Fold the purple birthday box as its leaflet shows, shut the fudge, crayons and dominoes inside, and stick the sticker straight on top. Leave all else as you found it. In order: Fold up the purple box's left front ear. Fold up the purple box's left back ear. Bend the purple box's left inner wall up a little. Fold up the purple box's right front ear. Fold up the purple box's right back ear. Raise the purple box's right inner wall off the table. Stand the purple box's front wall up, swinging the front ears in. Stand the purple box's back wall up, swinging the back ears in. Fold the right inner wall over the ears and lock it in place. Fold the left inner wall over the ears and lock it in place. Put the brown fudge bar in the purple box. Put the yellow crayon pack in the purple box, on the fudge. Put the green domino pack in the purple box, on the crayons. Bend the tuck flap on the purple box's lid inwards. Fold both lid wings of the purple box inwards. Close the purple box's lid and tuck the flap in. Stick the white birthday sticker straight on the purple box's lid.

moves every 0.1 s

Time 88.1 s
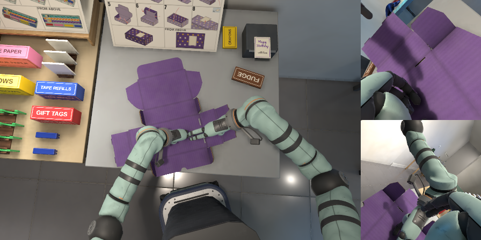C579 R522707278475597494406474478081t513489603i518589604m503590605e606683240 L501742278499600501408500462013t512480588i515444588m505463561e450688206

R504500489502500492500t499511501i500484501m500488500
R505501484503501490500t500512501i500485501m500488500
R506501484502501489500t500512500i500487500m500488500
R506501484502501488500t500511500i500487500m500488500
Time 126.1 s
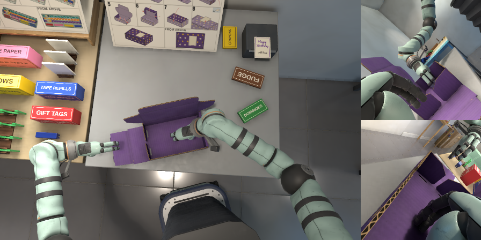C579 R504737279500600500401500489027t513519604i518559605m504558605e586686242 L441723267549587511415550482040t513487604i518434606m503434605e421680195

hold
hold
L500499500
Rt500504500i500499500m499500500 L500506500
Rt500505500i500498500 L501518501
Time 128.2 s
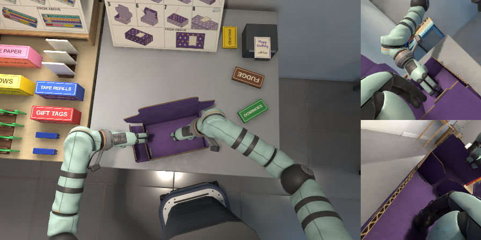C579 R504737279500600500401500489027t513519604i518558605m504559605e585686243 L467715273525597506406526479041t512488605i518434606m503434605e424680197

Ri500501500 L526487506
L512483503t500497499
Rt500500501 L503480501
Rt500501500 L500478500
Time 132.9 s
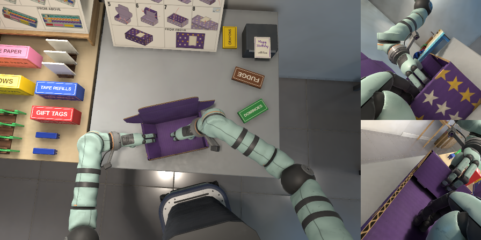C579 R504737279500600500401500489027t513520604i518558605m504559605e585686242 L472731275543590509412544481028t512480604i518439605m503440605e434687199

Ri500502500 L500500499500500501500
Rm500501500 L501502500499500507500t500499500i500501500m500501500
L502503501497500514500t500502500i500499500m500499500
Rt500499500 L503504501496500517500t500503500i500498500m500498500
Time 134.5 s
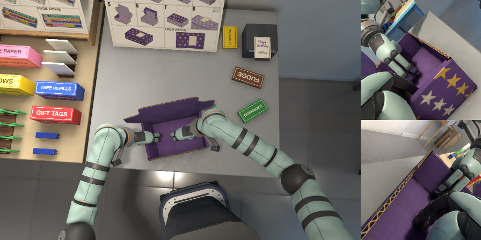C579 R504737279500600500401500489027t513519604i518559605m504560605e585686242 L472735275505600502402505479029t513479604i518436605m503437606e432683202

Lt500501500
L500501499t501490498i500508499m500505499
Rt500501500i500500501 L499501499t502478492i500516496m500509497
Rt500504500i500498500m500499500 Lt504470487i499521494m501512496
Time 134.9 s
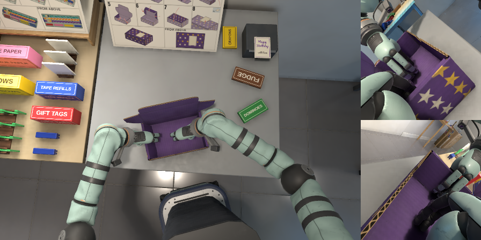C579 R504737279500600500401500489027t513520604i518559605m504560605e585686242 L472736275504600501402504479021t513474604i518441605m503440605e432683203

Rt500505500i500497500 L500500500
Ri500498500 L499499500501500495500t503473488i499519494m501511497
Rt500503500i500499500 L498498499503500489500
Rt500502500 L498498499504500486500t503473487i500517494m500510497
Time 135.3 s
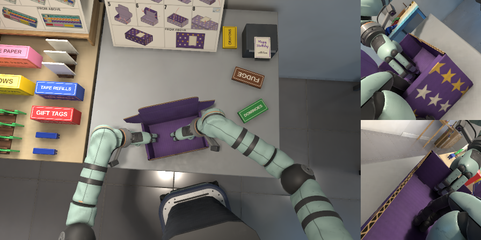C579 R504737279500600500401500489027t513519604i518559605m504559605e586686243 L471736275512599503403512479011t512470602i517447604m504446603e432684201

Ri500501500m500501500 L499496500503500485500t504474488i500515495m500508498
Rt500502500 L500495500503500485500t504476488
Rt500501500 L500495500504500485500t504476488i500513495m500506498
L500495500504500485500t504475487i499515494m500508497
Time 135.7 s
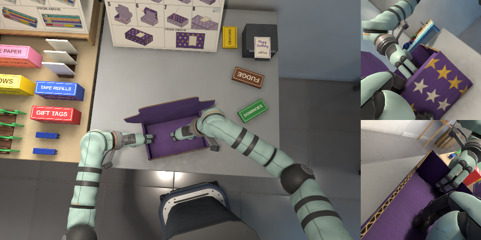C579 R504737279500600500401500489028t513519604i518558605m504560605e586686243 L470736275533594507408534480004t513467602i518450604m504449604e434686200

L500494500503499486500
Rt500502500 L500495500502500490500i499514494
Rt500503500i500499500m500499500
Lt505471485i501512496m500505497
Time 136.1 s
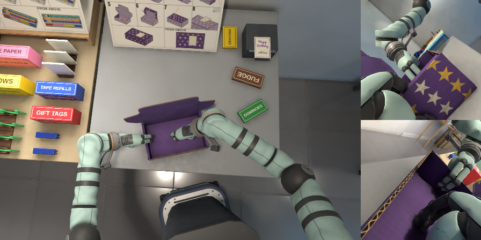C579 R504737279500600500401500489027t513520604i518559605m504560605e586686242 L470735275543590510412544481006t512470603i516451603m504452603e435687200

Rt500503500 L499496499
hold
Rt500502500i500499500
Rt500501500m500501500 L500497499t504472486i500511496
Ri500501500 L500499499501500495500t503474488i500509497m500504498
Rt500500501 L499502500501500493500t503476490i500508498m500503498
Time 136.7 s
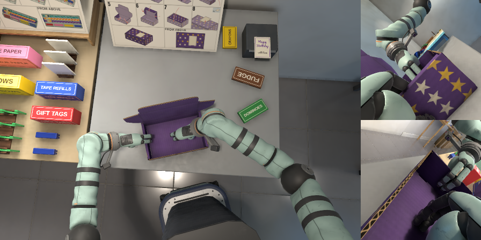C579 R504738279500600500401500489026t513520604i518559605m504560605e586686242 L470735275544589510413545480006t513470604i518451603m504451603e435687200

L499504499501501494500t502477490i499507498
Rt500501500i500499500 L500507499t502478491
Ri500499500 L500510499t502479491
Rt501499500 L500511499i500512497m500503499
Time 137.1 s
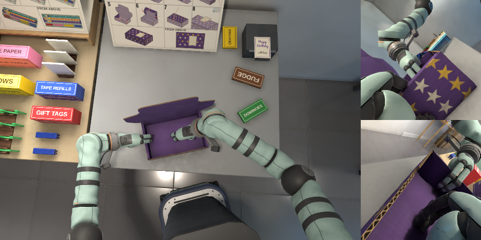C579 R504738279500600500401500489026t512521604i518559605m504560605e585686242 L470735275546588510414547481008t513470603i517446604m504451603e436686202

Rt501499501i500500501 L500511499t502480492
Li500513497
Lt502481493
hold
Lt501486495i499510498m500502499
Rt501498500i500501500 L500511499t500495499i500503500m500501500
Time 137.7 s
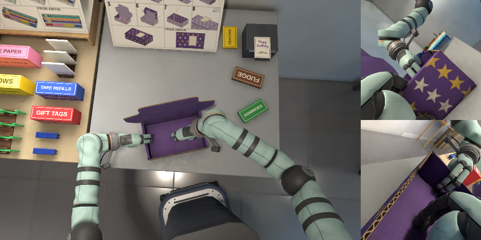C579 R504737279499600500401499489026t512521604i517559605m504560605e585686242 L470736275546588511414547481009t513470603i518446604m504450604e436686202

Rm500500501 L500512499t500501500i500499500m500499500
L501512498m500499500
L500512498t500501500i500503500m500499500
Li500504500m500499500
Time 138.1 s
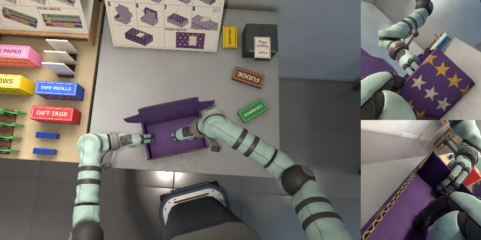C579 R504737279499600500401499489026t512520604i517558605m504560605e585686242 L470737276548587511415549481017t513473604i519439605m504449604e437686203

L499510498
L499511498t500501501i499501500m500498501
L499512498t500497500i498504500m500500501
Lt500493498i498508499m500502500
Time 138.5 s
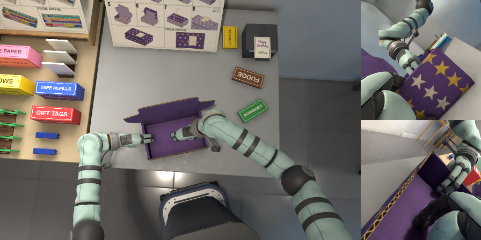C579 R504737279499600500401499489026t512521604i517559605m504560605e585686242 L470737276548587511415549481019t513473603i518435605m504447605e438685204

Lt501488496i499513498m500505498
Lt501486496i499515498m500505498
Lt501486496
Li500511498
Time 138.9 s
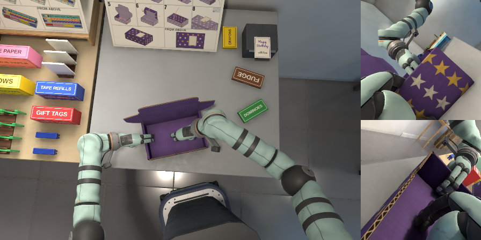C579 R504737279499600500401499489026t512521604i517559605m504560605e585686242 L470737276547587511415549481015t513472603i517439604m504450604e438686203

R501505500t501498501i500502500m500501500 L499510498t501490497i500507499m500501500
R501497500t501493502i500507501m500506501e501502498 L499505498500500499500t500497499i500502500
R500486500t501483502i501515501m500514501 L499499498499500500500t500501500i500498501m500499500
R500471500t501478500i500519500m500519500 L500490498499501503500t500502500i500497500m500498500
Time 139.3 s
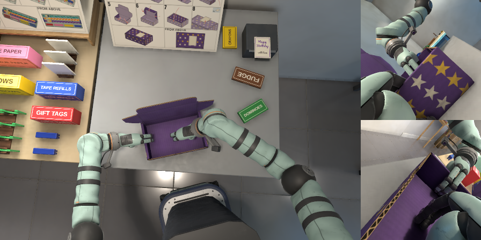C579 R504735279500600500401500489039t512514605i517566606m504566606e586686242 L470737276546588510414547481015t513473603i518439604m504450604e437686202

R503460498500501500500t500483499i500515499m500515499 L502480498498501508500t500502500i500497500m500497500
R510457497500505500500 L503474497497501512500t500502500i500497500
R519460498500511500500i500503500 L503471497497500515500t500505501m500493501
R528473502500520500500m500501500 L501466497498499515500t500506501i500500501m500493501
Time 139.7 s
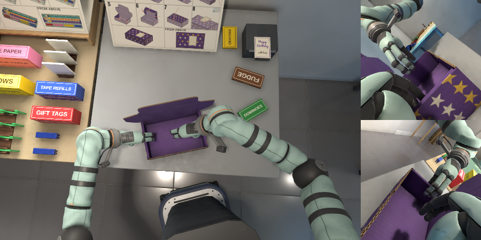C579 R509718279500600500400500498070t512498604i518581605m503581605e595681246 L470727275529596506407530480022t513476604i518436605m504446604e430684199

R535486506499527500500e533503488 L497462494499498512500t500505501i500502501
R539493507499529500500e532506483 L485469484502493507500t500504500i500503500
R539496507500529500500e529505481 L474479473506488503500i500503500m500499500
R537496506500529499500e525504480 L468483467508486501500m500499500
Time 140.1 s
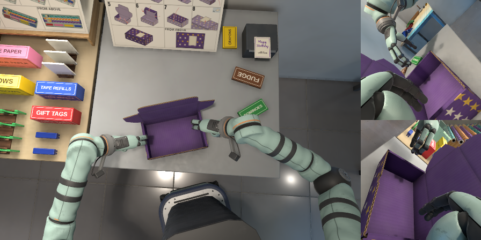C579 R525714282499600500408499540071t512497604i518581605m503581605e610683239 L463714269515598512406518470029t513481604i518438605m504440605e418681189

R537497506500530499500 L469485468508487500500
R537498509500530500500 L481492481505492500500
R536499513500529500500 L494498494
R534500521500529499500
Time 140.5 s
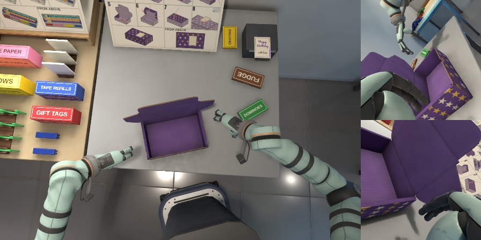C579 R541712286499600500436499577071t512497604i518581605m503581605e618685231 L455709260512597522411520460030t513482604i518439605m504440605e413680174

R531501527500530499500 L500500501
R527502532500529499500
R523503536500528499500
R521503539500528499500
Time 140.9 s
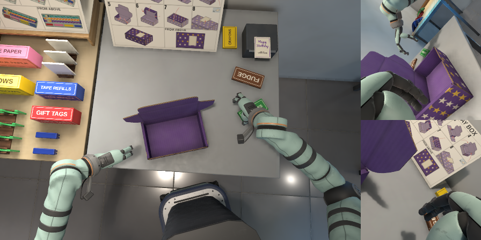C579 R554713301499600499475501597071t512497604i518581605m503581605e615686231 L455710261512597522411520460030t513482604i518439605m504440605e412680174

R522503540501528499500
R521504540501528499500
R521505539501527499500
R518511534501522499500
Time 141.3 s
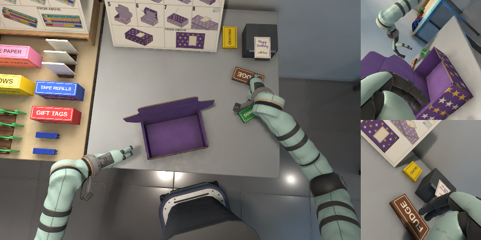C579 R563716319499600499518501598071t512497604i518581605m503581605e605685238 L454710261512597521411520460030t513482604i518439605m504440605e412680174

R514519528500516499500
R509526521501509500500
R506527514
R503517506
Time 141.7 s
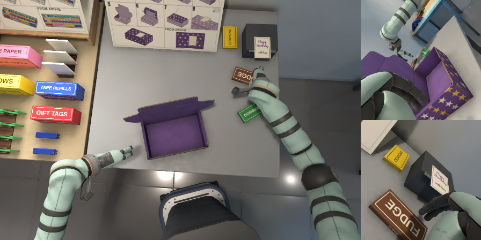C579 R568726329499600500534500594071t512497604i518581605m503581605e600683243 L454710261512597521411520460030t513482604i518439605m504440605e412680174

hold
hold
hold
hold
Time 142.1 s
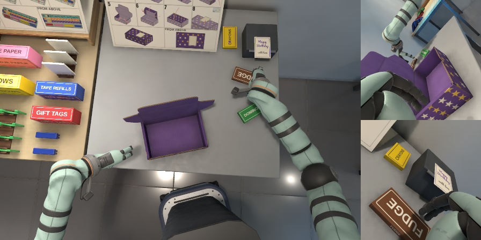C579 R568728329500600500533500594071t512497604i518581605m503581605e600683243 L454710261512597521411520460030t513482604i518439605m504440605e412680174

R500500499
R499500499
hold
hold
hold
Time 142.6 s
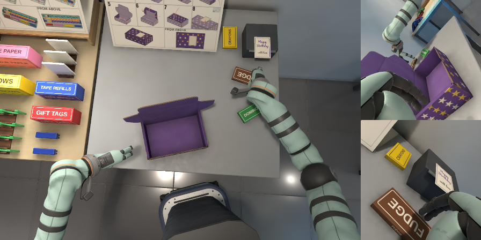C579 R568728329500600500533500594071t512497604i518581605m503581605e599683243 L454710261512597521411520460030t513482604i518439605m504440605e412680174

R503504507
R506510514500500499500
R506512515
R505512514
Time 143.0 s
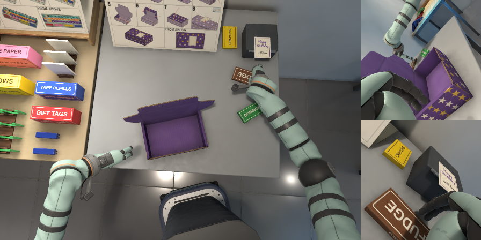C579 R569732335501600500533500594071t512497604i518581605m503581605e596680246 L454710261512597521411520460030t513482604i518439605m504440605e413680174

R504511510500500500500
R503510505
R502506501
hold
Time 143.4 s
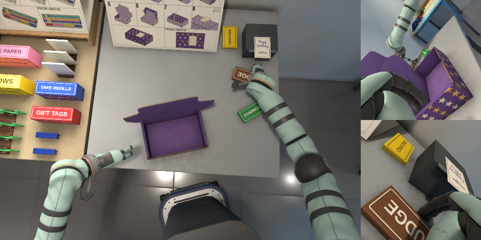C579 R571737338501600499533500594071t512497604i518581605m503581605e593678249 L454710261512597521411520460030t513482604i518439605m504440605e412680174

R500498499
hold
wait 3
R501497499
hold
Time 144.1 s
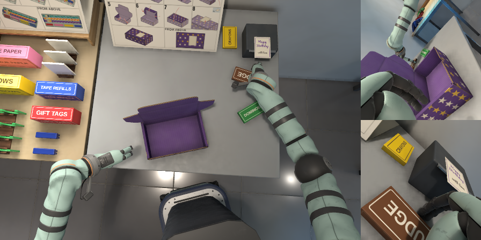C579 R571737338501600500533500594071t512497604i518581605m503581605e593678249 L454710261512597521411520460030t513482604i518439605m504440605e412680174

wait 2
R500499499t500506500i500496500m500495500
hold
Rt500505500i500496500m500495500
Rt500505500i500496500m500495500
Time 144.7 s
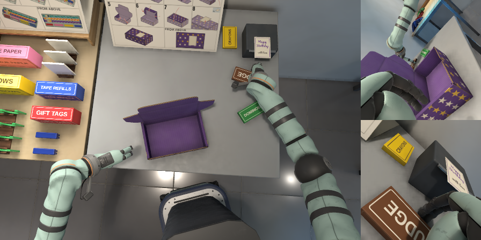C579 R571737338501600500533500594061t513503604i517577605m504577605e593678249 L454710261512597521411520460030t513482604i518439605m504440605e413680174

R501499499t500505500i500496500m500495500
Rt500505500i500496500m500495500
Rt500505500i500496500m500495500
Rt501500500i500496500m499500500
Rt500501500i501500500
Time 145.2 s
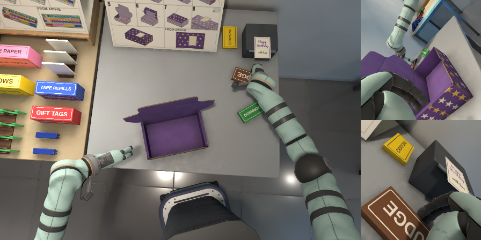C579 R571737338501600500533500594053t513506604i517572605m503572605e593678249 L454710261512597521411520460030t513482604i518439605m504440605e413680174

Rt500510500i500495500m500497500
Rt501520498i500489499m501493499
Rt501526496i499484499m501491499
Ri499484498
Rt502526495i499483498m500489498
R500499499
Rm500490498
R501500499
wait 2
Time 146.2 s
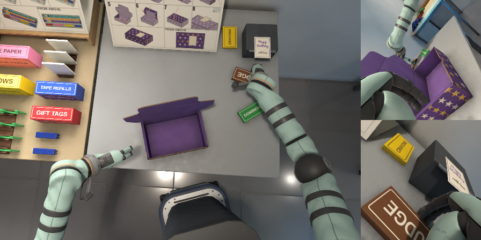C579 R571737338501600500533500594049t513509605i517571605m503571605e593678249 L454710261512597522411520460030t513482604i518439605m504440605e413680174

R501501499
hold
R501502499
R500497497
R498489492
R495480486
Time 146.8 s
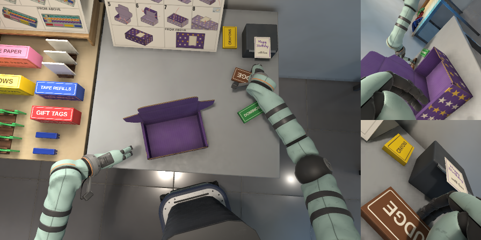C579 R570736337501600500533500594049t513509605i517571605m503571605e594679248 L454710261512597521411520460030t513482604i518439605m504440605e413680174

R493474478e516509488
R492471472
R490469468
R486470465499498500500
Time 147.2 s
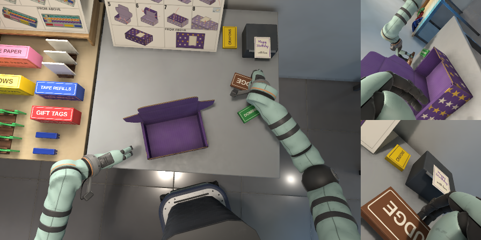C579 R566724325500600500533500594049t513509605i517571605m503571605e601685241 L454710261512597521411520460030t513482604i518439605m504440605e412680174

R483475463499496500500
R480481461499494500500
R477487460499492500500
R475490459499491500500
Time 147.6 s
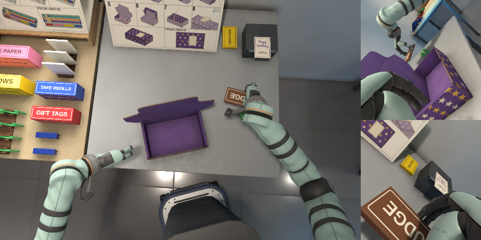C579 R557715309500600500524500597049t513509605i517571605m503571605e601691232 L454710261512597521411520460030t513482604i518439605m504440605e412680174

R475492459499490500500e496511484
R473493461499490500500e495509486
R470494463499490500500e489509488
R465495469499490500500e483508492
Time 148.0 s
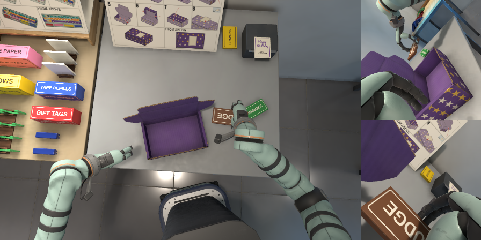C579 R545713292500600500509500600049t513509605i517571605m503571605e598696225 L454710261512597521411520460030t513482604i518439605m504440605e412680174

R459496476499490500500e478505499
R456497483500491500500t500526495i500484498
R454498489500491500500
R453498491499492501500e473495512
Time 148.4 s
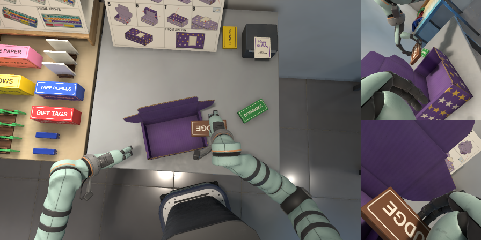C579 R526712284501600500495500600049t512509605i517571605m503571605e587697226 L454710261512597521411520460030t513482604i518439605m504440605e412680174

R453498492500492501500e478489520
R455500492500492501500e483484525
R458504492500492501500e483483523
R466512494500494501500e485488515
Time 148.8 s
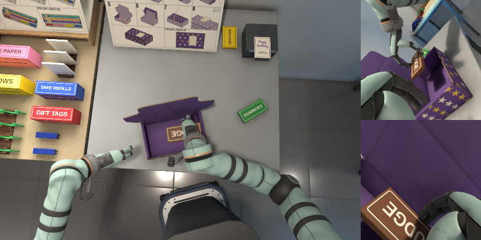C579 R505713280501600500483500599049t512509605i517571605m503571605e577691235 L454710261512597521411520460030t513482604i518439605m504440605e412680174

R479523496500496501500
R490531497
R498535499
R502527499
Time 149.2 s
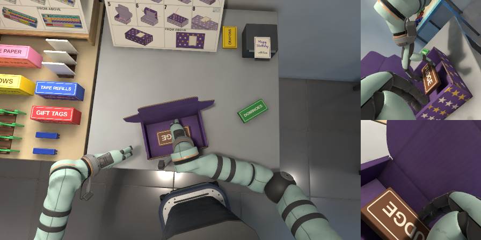C579 R498727280501600500480500598049t512509605i518571605m503571605e575690236 L454710261512597521411520460030t513482604i518439605m504440605e412680174

R502512499t503526495m500490499
hold
R502498500
hold
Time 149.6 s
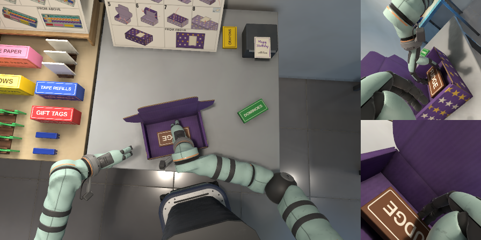C579 R499730280501600500480500598049t513509605i517571605m503571605e575691236 L454710261512597522411520460030t513482604i518439605m504440605e412680174

R501503500
R502512500500499501500
R502516499e503498502
R502513499e501498502
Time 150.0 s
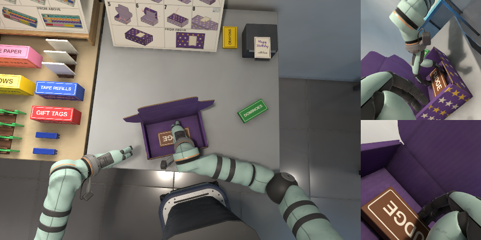C579 R499735280500600500479500598049t513509605i517571605m503571605e576691236 L454710261512597522411520460030t513482604i518439605m504440605e412680174

R501508500
hold
hold
hold
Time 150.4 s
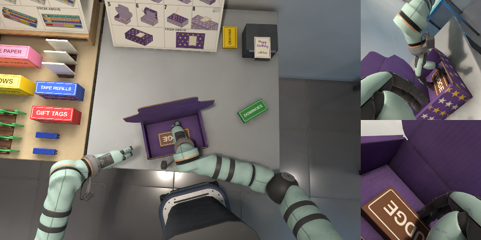C579 R499737280500600500479500598049t513509605i517571605m503571605e576690236 L454710261512597522411520460030t513482604i518439605m504440605e413680174

R501502499t501520497i500488499m500493499
Rt500507500i500496500m500498500
Rt500499500i500501500m500501500
R502498499t500499500i500501500m500501500
R502479499t500499500i500502500m500502500
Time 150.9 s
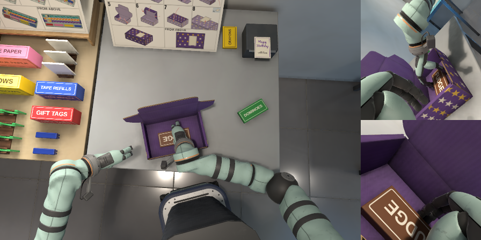C579 R499737280500600500479500598053t513507605i517572605m503572605e576691236 L454710261512597521411520460030t513482604i518439605m504440605e413680174

R503460499t500498500i500502500m500502500
R508454499500501500500t500494500i500505500m500505500e502498504
R516456500t500491500i500509500m500509500e506498504
R529468504500502500500i500506500m501506500e516501500
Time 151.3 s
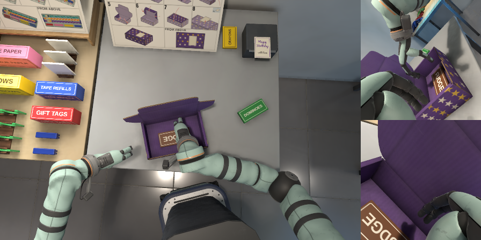C579 R502719280499600500479500598064t513502605i517578605m503578605e578690237 L454710261512597522411520460030t513482604i518439605m504440605e412680174

R540481507500503500500e527502498
R546490508500503499500t500499500e533502497
R548495508499504499500e535500495
R548496508499504500500e536498494
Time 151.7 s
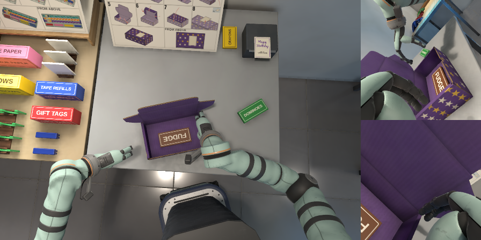C579 R518714283499600500483500599071t513497605i517581605m504581605e593691235 L454710261512597521411520460030t513482604i518439605m504440605e412680174

R548496509500503500500e537496494
R546497512500504499500e535493495
R543497516500504499500e531490498
R535498526500504499500
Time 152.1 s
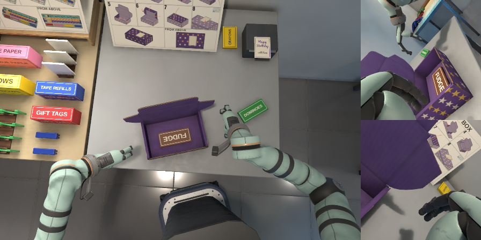C579 R541713289499600499490500599071t513498605i517581605m504581605e609688233 L454710261512597522411520460030t513482604i518439605m504440605e412680174

R524499537500504500500
R513499544500503500500
R506500546501503500500
R503500546501503500500
